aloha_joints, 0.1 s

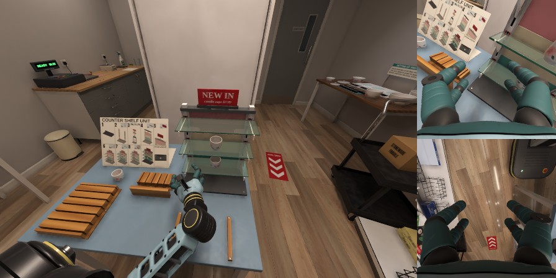R joints 97 133 -85 130 93 -101 -93, 200 -502 984, 0 0 -100, 0 100 0, 68, tips 19 -42 131, 19 42 131, -19 42 131, -19 -42 131. L joints -11 9 -32 132 114 82 -13, 444 237 952, 76 59 -25, 65 -69 32, 69, tips 19 42 131, 19 -43 131, -19 -42 131, -19 42 131. Torso joints 675. Base. Head 20 36. Camera 133 28 1392, 76 28 -59, 34 -94 0
[-0.191, 0.162, -0.562, 2.304, 1.984, 1.428, -0.219, 0.62, 0.019, 0.042, 0.131, 0.019, -0.043, 0.131, -0.019, -0.042, 0.131, -0.019, 0.042, 0.131, 1.685, 2.325, -1.477, 2.266, 1.626, -1.758, -1.625, 0.61, 0.019, -0.042, 0.131, 0.019, 0.042, 0.131, -0.019, 0.042, 0.131, -0.019, -0.042, 0.131, 0.675, 0.000, 0.000, 0.000, 0.350, 0.627]

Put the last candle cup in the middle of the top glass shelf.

[-0.240, 0.130, -0.498, 2.274, 1.908, 1.476, -0.032, 0.62, 0.019, 0.043, 0.131, 0.019, -0.043, 0.131, -0.019, -0.043, 0.131, -0.019, 0.043, 0.131, 1.685, 2.325, -1.477, 2.266, 1.626, -1.758, -1.625, 0.61, 0.019, -0.042, 0.131, 0.019, 0.043, 0.131, -0.019, 0.043, 0.131, -0.019, -0.043, 0.131, 0.675, 0.000, 0.000, 0.000, 0.349, 0.627]
